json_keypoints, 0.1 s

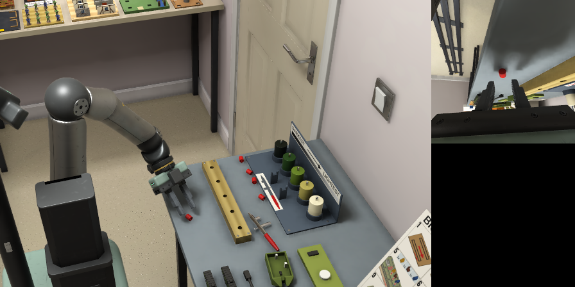R 59 -311 40, -64 -30 -70, 43 -90 0, 30. Base. Camera -1084 -27 1241, 74 -24 -63, -30 -95 1
{"arm": {"points": [136.0, -274.3, 124.3, 48.1, -288.1, 39.9, 69.8, -333.6, 39.8]}, "base": [0.0, 0.0, 0.000]}

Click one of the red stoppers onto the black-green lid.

{"arm": {"points": [135.7, -273.6, 114.3, 47.9, -288.1, 29.9, 70.0, -333.4, 29.8]}, "base": [-0.2, 0.0, 0.000]}
